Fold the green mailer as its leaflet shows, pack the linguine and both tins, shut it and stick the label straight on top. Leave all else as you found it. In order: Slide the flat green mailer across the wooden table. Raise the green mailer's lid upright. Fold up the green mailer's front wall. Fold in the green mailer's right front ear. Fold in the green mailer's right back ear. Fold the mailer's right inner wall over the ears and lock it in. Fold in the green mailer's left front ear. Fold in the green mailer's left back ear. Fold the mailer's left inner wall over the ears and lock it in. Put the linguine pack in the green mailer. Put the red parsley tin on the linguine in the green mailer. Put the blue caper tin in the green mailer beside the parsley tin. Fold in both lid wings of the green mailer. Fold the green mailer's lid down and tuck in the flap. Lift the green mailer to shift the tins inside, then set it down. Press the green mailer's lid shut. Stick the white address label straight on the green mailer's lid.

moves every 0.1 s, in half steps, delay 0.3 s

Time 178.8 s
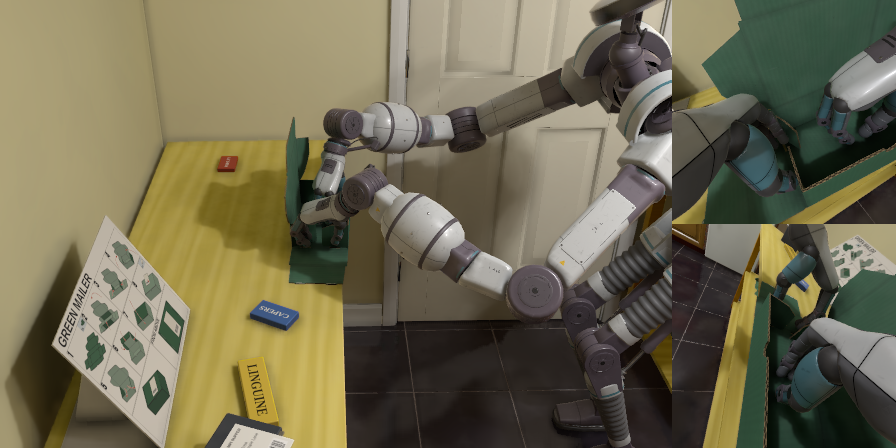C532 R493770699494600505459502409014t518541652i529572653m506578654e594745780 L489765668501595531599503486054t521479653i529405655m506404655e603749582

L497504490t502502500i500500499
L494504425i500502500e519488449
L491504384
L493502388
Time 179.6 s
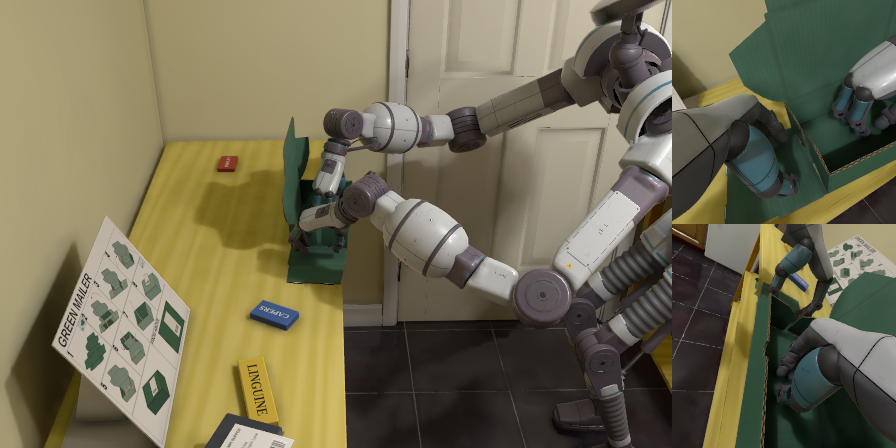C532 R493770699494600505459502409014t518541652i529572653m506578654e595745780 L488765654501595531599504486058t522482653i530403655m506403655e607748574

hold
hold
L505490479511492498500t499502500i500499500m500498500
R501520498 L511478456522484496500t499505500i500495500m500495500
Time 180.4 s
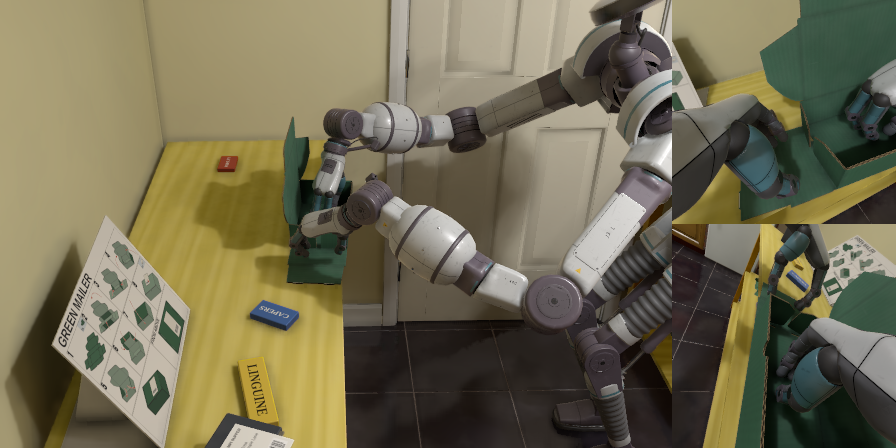C532 R493770699494600505459502409014t519541652i529572653m506578654e594745780 L490761647499590543600503496065t521485653i530399655m506399655e613750569

R508520481500492497500 L526492457522476513500t500510500i500490500m500489500
R508520479500492497500 L526494460522478518500t500507500e578534472
R507520480500492500500 L525500464519480521500
R507520483500492500500 L525504468518480523500
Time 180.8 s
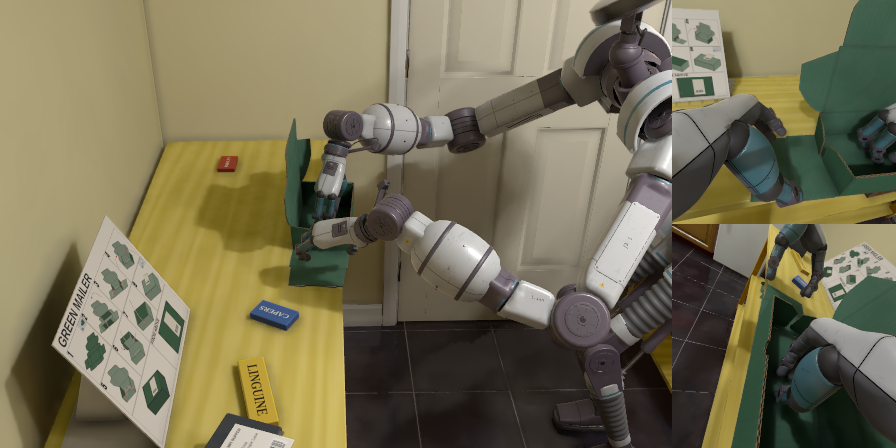C532 R495770695494600504466502406016t519539653i529573653m506578654e593744778 L496756636483579559598509517096t521500653i530384655m506383655e627756562

R505520489 L527508472517480524500
L526508474516480526500
L524508476516480526500
L524508476516478526500
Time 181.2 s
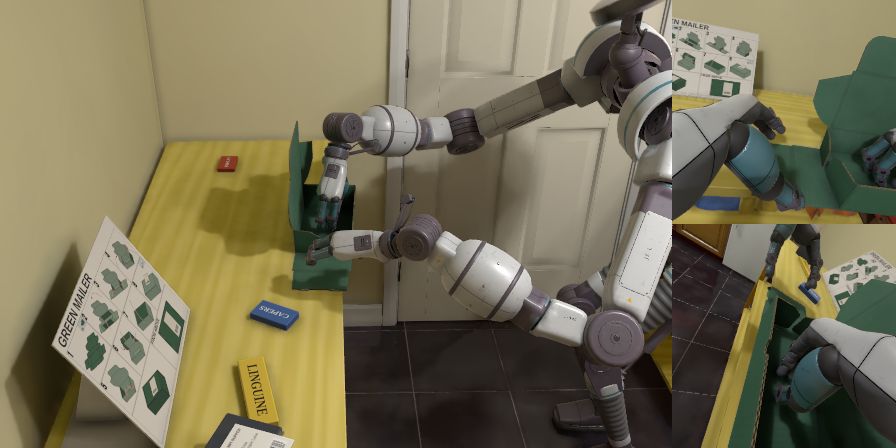C532 R496770692493600504470502405016t520539653i529573653m506578654e592744776 L501755629461566564592522533101t521503653i530382655m506382655e644765560

L524510476516478526500
L524512476515480528500
L523516475515480528500
L521526473514478525500
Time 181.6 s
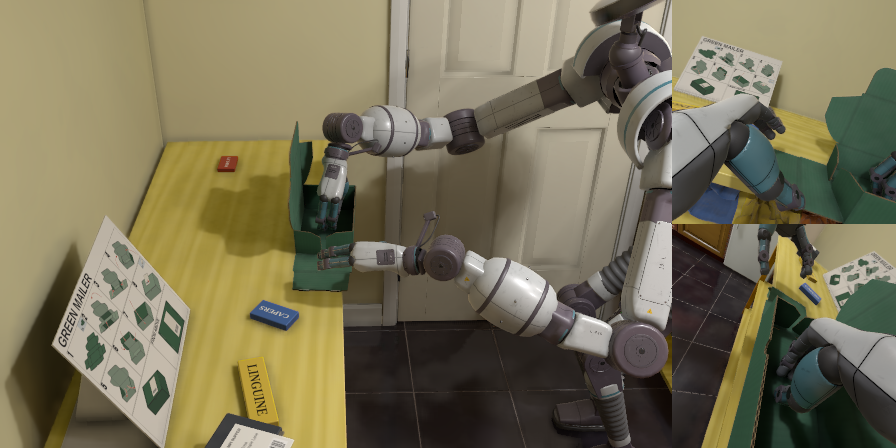C532 R496770692493600504470502405016t520539653i529573653m506578654e592744776 L505755624443552564582533547101t521503653i530382655m506382655e661778570

L513550478512482521500
L505570482510486517500
L496570488
L493558495
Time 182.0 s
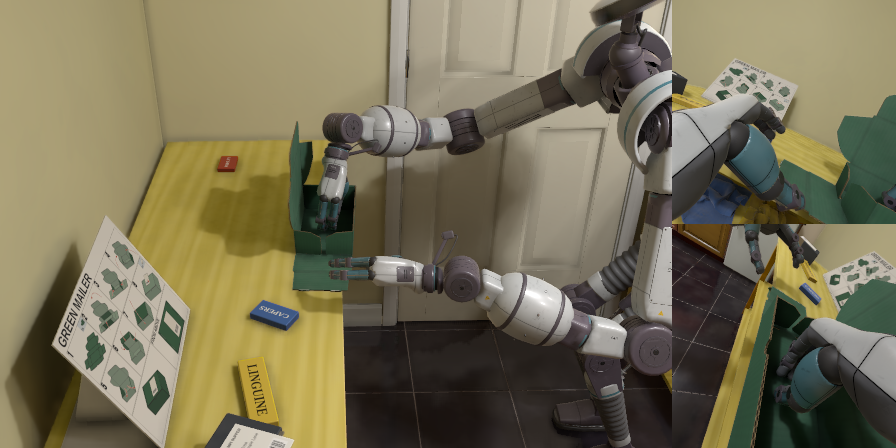C532 R496770692493600504470502405016t520539653i529573653m506578654e592745776 L510761618425532558566541562101t521503653i530382655m506381655e675789589

L493532500
L496516502
L497504500
hold
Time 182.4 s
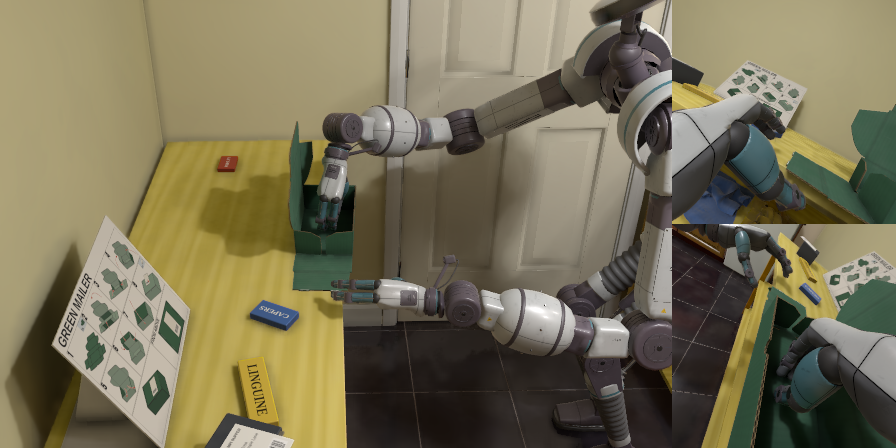C532 R496770691493600504470502405016t520539653i529573653m506578654e592744776 L509771616423529557564542564101t521503653i530382655m506381655e679791594

hold
R507520500 L492504497500502500500
R513520499 L487508494500506500500
R516520499 L490506493
R517520500
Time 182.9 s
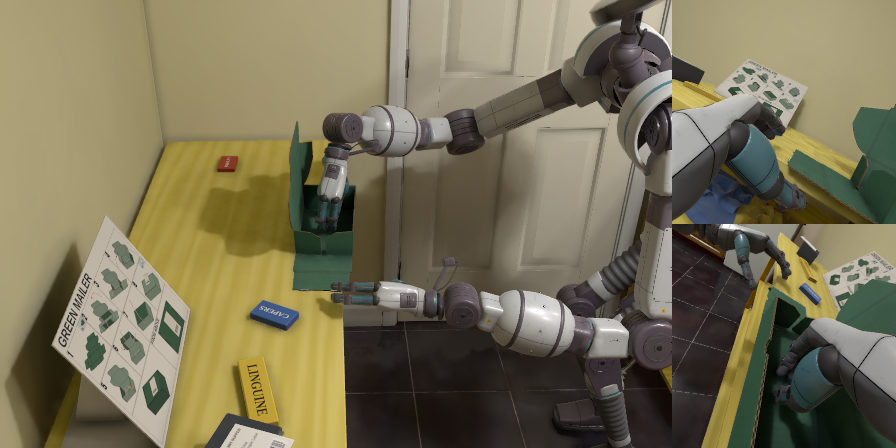C532 R496770691493600504470502405016t520539653i529573653m506578654e593745776 L509771616424529557564542564101t521503653i530382655m506381655e678791594

hold
L497502500
hold
hold
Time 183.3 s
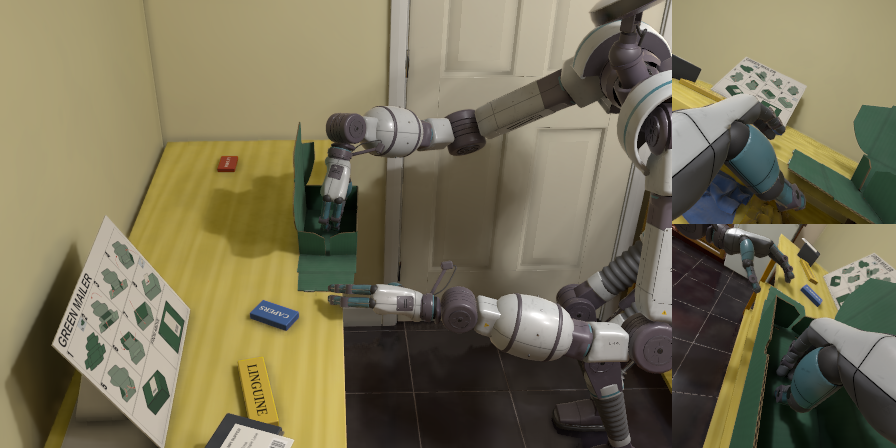C532 R499770691493600504470501405016t519540653i529573653m506578654e594746778 L508771615425529559566542563101t521503653i530382655m506381655e677790589

R501504506 L490506498
R500490510501504498500 L480510493
R495486521501512498500 L473512493
R490488532500518500500t500499500i501501500 L475512494
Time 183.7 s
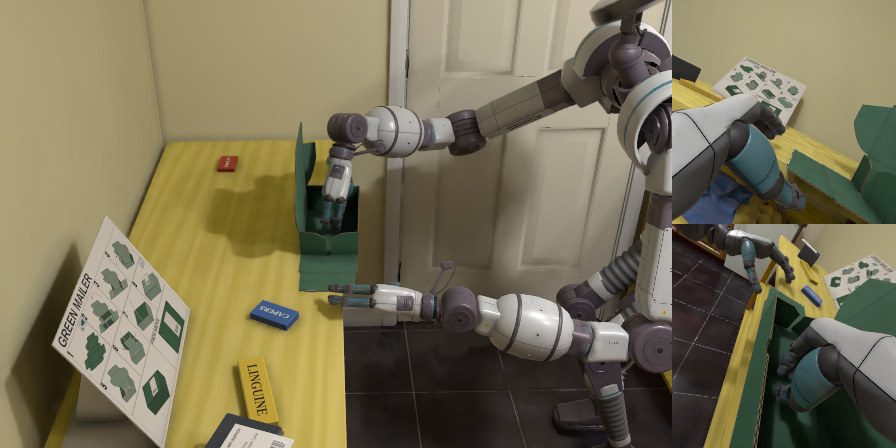C532 R499770691493600504470501405016t520540653i529574653m506578654e594746778 L508772615425529559566542563101t521503653i530382655m506381655e676790589

R490500539500520500500 L475506497
R491512537500520500500 L476504500
R494524523500512500500 L473502503
R497528508500504500500 L474500506
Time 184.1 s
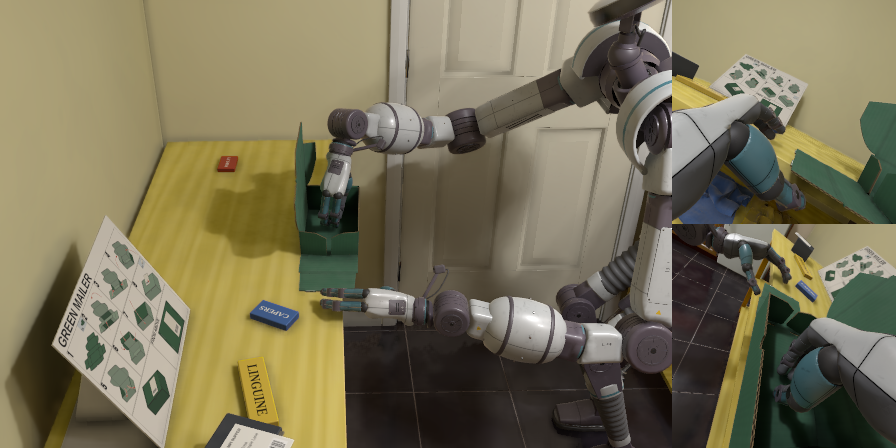C532 R498767696494600505461502408019t521539653i530578655m506578654e596746782 L502774614425529559566542563101t521503653i530382655m506381655e671789588

R499524502 L483486503
Ri499502501 L493470500
Rt501500500 L497460498
Ri499503501 L496460499501502498500
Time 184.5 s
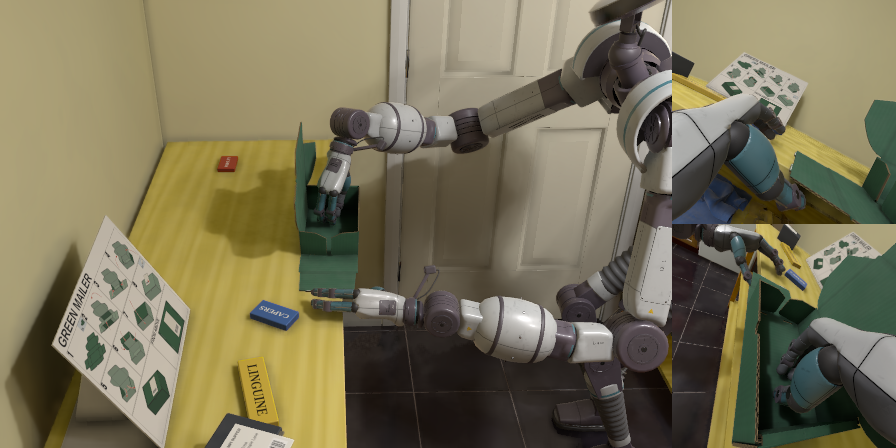C532 R497770700494600504455501411019t521538653i530576654m506578654e597747783 L497773615425529559566542563101t521503653i530382655m506381655e667788589

L489458505502506497500
Ri500504501 L483454510503510495500t501499500e471472450
L484450516506508492500e469478464
Rt502499501i500504502 L489450519509502487500e471490492
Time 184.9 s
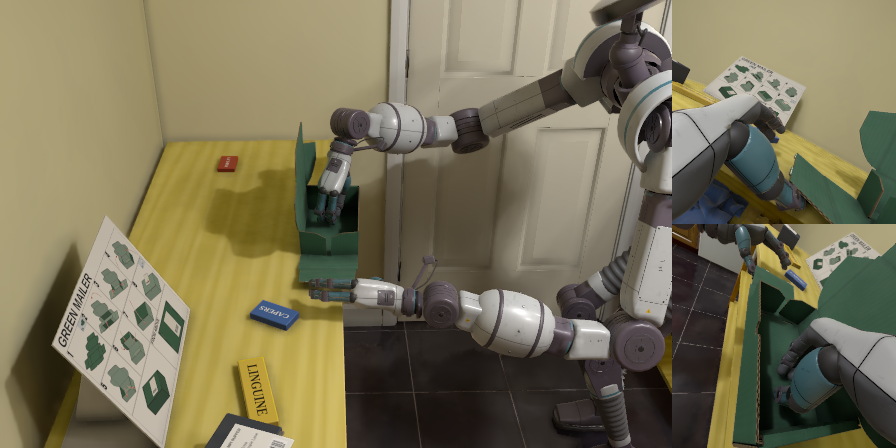C532 R497770700494600504455501411019t520538653i530576654m506578654e597747783 L497765615425529560566541562101t521503653i530382655m506381655e664787586

L495452528510500482500t501498500e471500514
L494454533511500481500e467502526
Rt502499500i501505501 L494460540512500479500
L493466544514500480500t502498500
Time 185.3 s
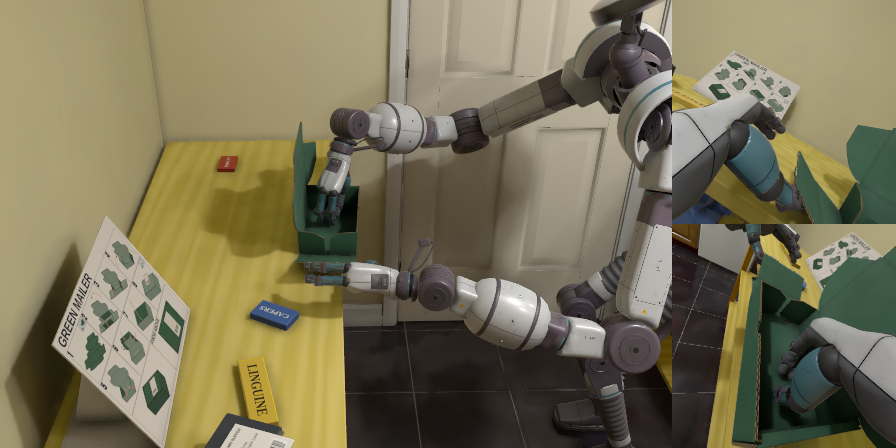C532 R496769700494600504455501411019t521538653i529577654m506578654e597747783 L495754619430531564571533562101t521503653i530382655m506381655e658784583

Ri501506501 L495476548514502480500
Rt502498500 L496480551514502480500
Ri500506502 L496488554514500480500t502500500
L497492557514500480500t502501501
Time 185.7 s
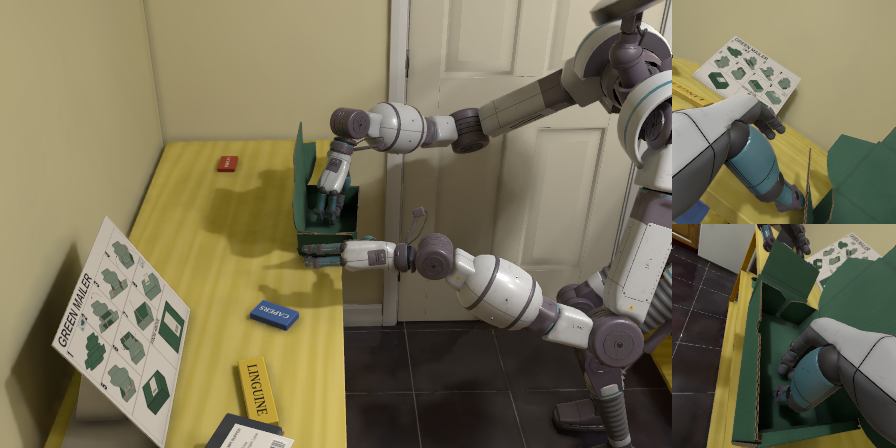C532 R496769700494600504455501411019t521538653i530577654m506578654e597747783 L494746628435534568575517564099t521501653i530382655m506381655e650785591

L497500557514500480500
Rt501499501 L496502554514500483500t502502500e476502542
Ri500507502 L498510548509500487500
L498510538506500492500t501502500
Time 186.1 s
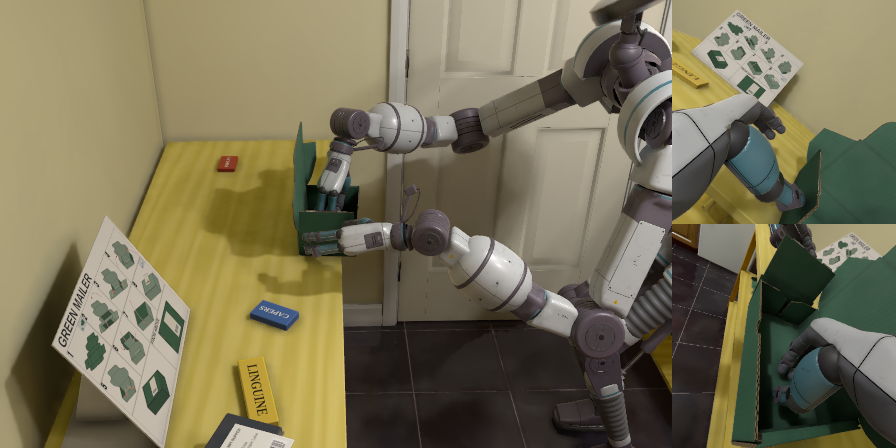C532 R496769700494600504455501411020t522537653i530577654m506578654e597747783 L495743639440536572577499564098t521500653i530382655m506381655e644786601

L499512533505500493500t500502500e493498503
Rt500498500 L497514532505500493500e493494483
L498520530503500495500t500503499e499498492
L498524530503500495500t500504499e504504512
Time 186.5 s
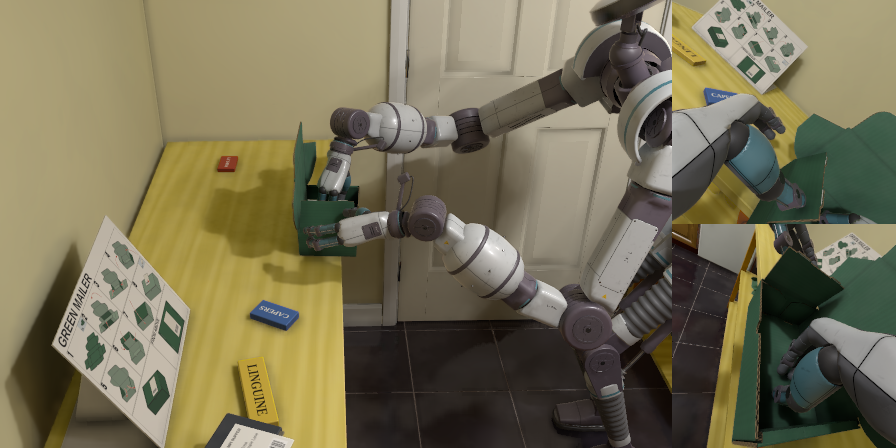C532 R497769700494600504455501411019t522538653i530577654m506578654e597747783 L495744649443535574576489564099t522501654i530382655m506381655e641786606

Ri501508502 L498528528e507508522
Rt499499501 L497530525502498497500t499504499e509508519
L498534520502498497500e508502496
L497534518502500497500e506496477
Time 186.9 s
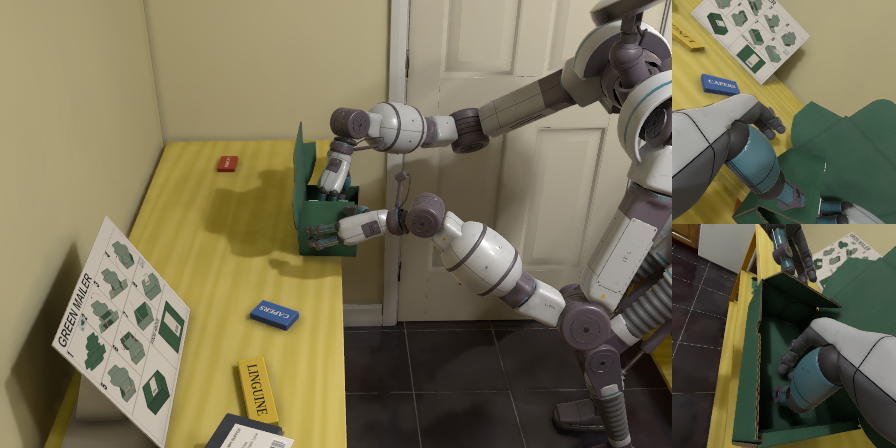C532 R496769700494600504455501411020t522537653i530577654m506578654e597747783 L495748655445535575576484563100t523502653i530382655m506381655e641786607

Ri500508502 L498536510502500497500t498501500e507500483
R500524500 L498534510502500497500e510504500
L497524505t497500500e508504503
Rt498497500 Lt497499500e503502502
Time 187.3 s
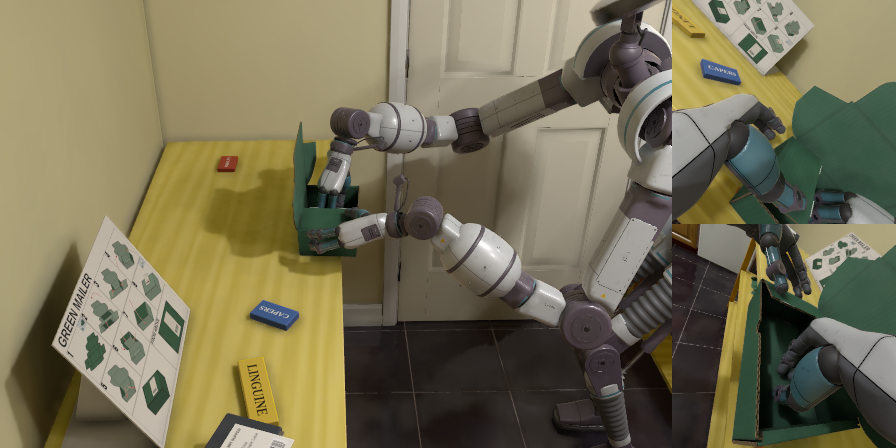C532 R497769700494600504454501411019t522538654i530578654m506578654e597747783 L496754659445535576575481563102t523504653i530382655m506381655e643786605

L497506500
Lt497499500
Ri501509503
L494504501
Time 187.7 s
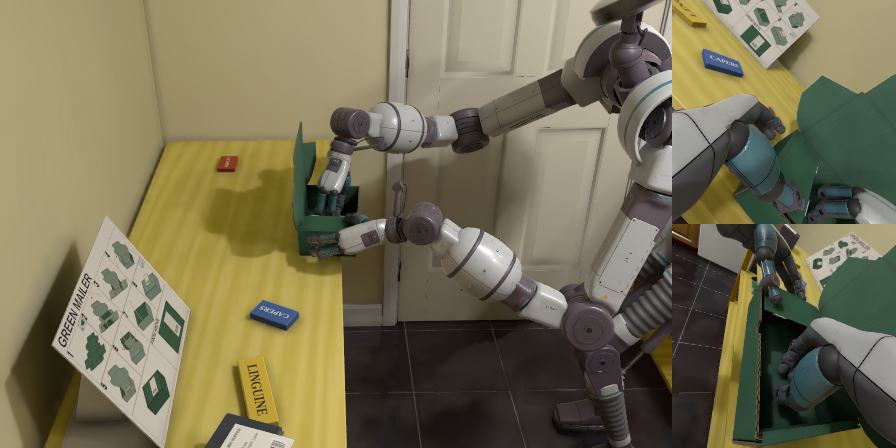C532 R497769700494600504454501411019t522538653i529578654m506578654e597747783 L496757660445535576575480563102t522504653i530382655m506381655e644787605

R492524501 L487504501t498499500
R484524501t501501500i501509502 L480504501
R477524501 L477506501
R477524501 L476506503
